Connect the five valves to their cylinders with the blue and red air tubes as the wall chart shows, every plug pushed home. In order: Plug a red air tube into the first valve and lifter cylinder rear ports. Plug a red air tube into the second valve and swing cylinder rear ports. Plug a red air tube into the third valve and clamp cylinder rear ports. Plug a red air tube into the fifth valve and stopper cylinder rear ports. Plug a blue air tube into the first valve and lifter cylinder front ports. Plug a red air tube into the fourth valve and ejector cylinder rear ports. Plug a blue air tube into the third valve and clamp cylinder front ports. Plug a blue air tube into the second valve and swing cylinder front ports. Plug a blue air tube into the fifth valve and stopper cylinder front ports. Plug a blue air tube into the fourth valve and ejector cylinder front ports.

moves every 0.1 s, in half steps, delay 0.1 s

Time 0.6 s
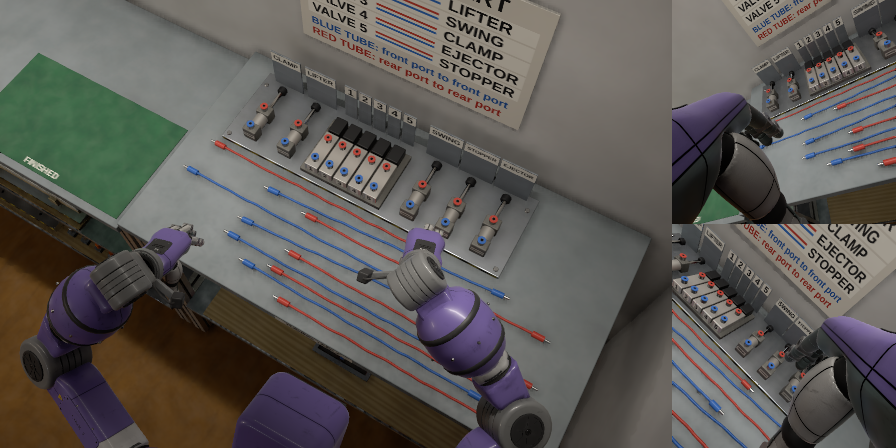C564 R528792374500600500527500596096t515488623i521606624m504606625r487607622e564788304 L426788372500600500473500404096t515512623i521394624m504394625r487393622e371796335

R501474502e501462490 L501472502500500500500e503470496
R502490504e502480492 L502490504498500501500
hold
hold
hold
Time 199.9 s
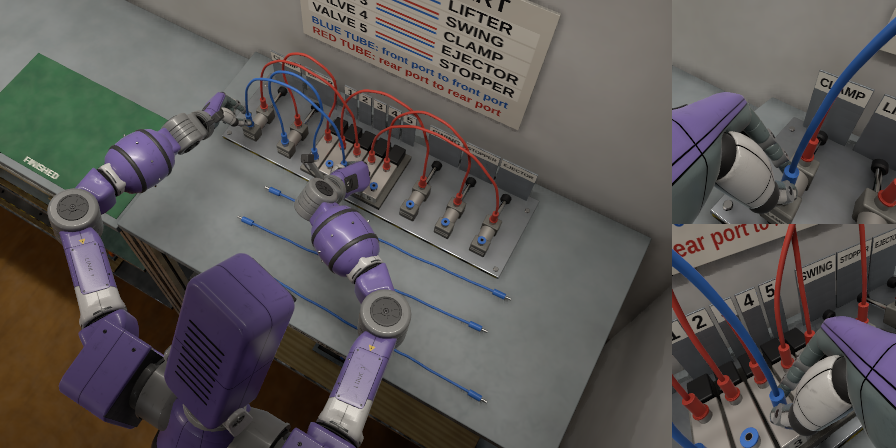C564 R497847458478573564597507524001t512536624i516559626m506545563r489543556e515809353 L438847493565574515524499403001t511465624i517443627m507455563r490457556e367800403

hold
hold
hold
hold
hold
R499508501t503515495i503485495 L500508503t507470487i506530485
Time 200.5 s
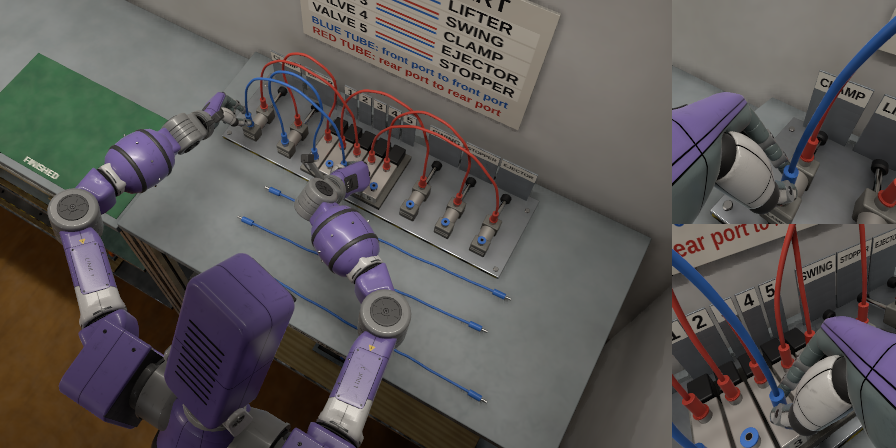C564 R497847458478573564597507524001t512536624i516559626m506545563r489543556e515809353 L438847493565574516524499403001t511465624i516443627m507455563r490457556e367801403

R499514501t503517494i503483494 L500514503t508466484i507534482
R499520501t503519493i503481493 L501522501t508465483
R500526503t503522491i503477490 L501524501
R499526501t503525489i504474488 L499528501
R499526501t504528487i504472486 L499530501
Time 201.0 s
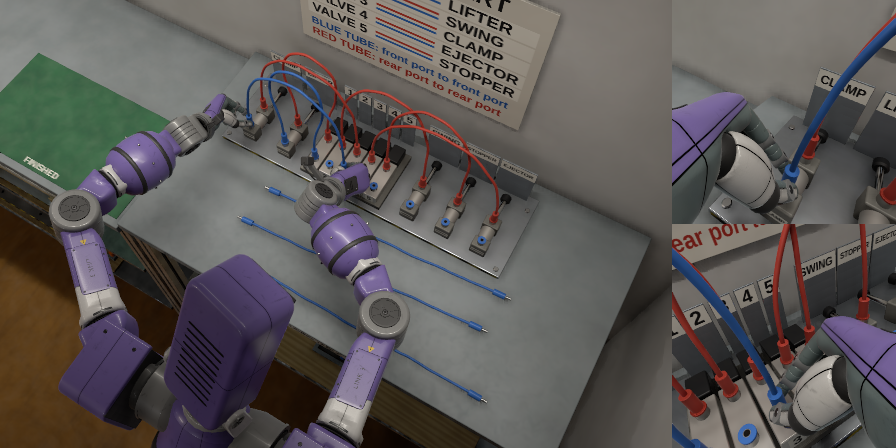C564 R496849458478573565597507524000t514537624i520558627m506545563r489543556e514811353 L438849493566573516524499403000t513464624i516443626m507455563r490457556e367801404

R501524504t503531485i501469484 L500526503
R501518504499500501500t504533484i504466482 L501520501
R500506503t505533484e499494501 L501508501
R500494503 L501498501
R499494501 L500498503
